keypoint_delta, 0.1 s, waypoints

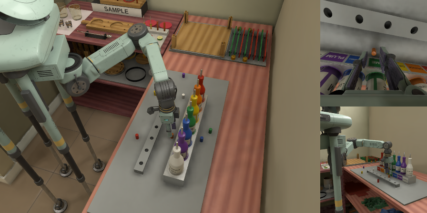R 13 913 683, 8 100 -1, 15 0 99, 33. Base. Camera 981, -3 74 67, 100 4 0

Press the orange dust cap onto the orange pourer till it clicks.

R501499500500501500501501500 B501500500
